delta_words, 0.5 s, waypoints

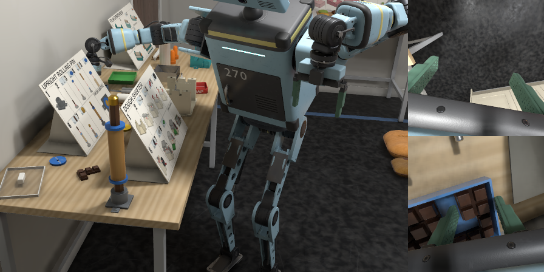R -485 846 2072, -4 96 -29, -13 -29 -95, 56. L 316 523 1214, 0 100 0, 84 0 -54, 110. Base. Camera 887, 1 45 89, 100 -3 0

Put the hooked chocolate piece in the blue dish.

R up 25 tipaway 0 L right 0 B500500500
